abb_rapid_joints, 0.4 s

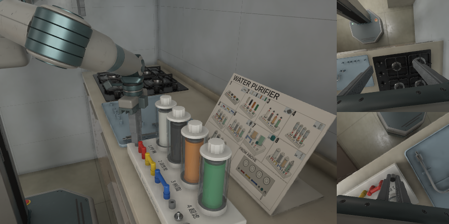R joints 81 70 -108 123 -109 70 -82, 438 -388 75, 1 -2 -100, 65 76 -1, 15. L joints 124 77 -90 126 -63 111 -125, 380 416 451, 0 0 -100, 0 100 0, 128. Torso joints 785. Base. Camera 240 -1180 532, 34 85 -40, 93 -38 -1
T_ROB_R: MoveAbsJ [80.6,69.9,-108.3,123.4,-109.3,70.0,-82.0], vmax, fine, tool0;
T_ROB_R: g_MoveTo 15.4;
T_ROB_L: MoveAbsJ [124.3,76.6,-90.2,126.1,-62.7,111.4,-125.2], vmax, fine, tool0;
T_ROB_L: g_MoveTo 128.0;
Set_torso [784.9];
Set_base [0.0,0.0,0.0];

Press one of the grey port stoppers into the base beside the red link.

T_ROB_R: MoveAbsJ [80.5,69.9,-108.3,123.3,-108.8,69.5,-82.4], vmax, fine, tool0;
T_ROB_R: g_MoveTo 0.3;
T_ROB_L: MoveAbsJ [124.4,76.4,-90.1,125.8,-62.5,111.6,-125.2], vmax, fine, tool0;
Set_torso [783.5];
Set_base [0.1,0.1,0.0];
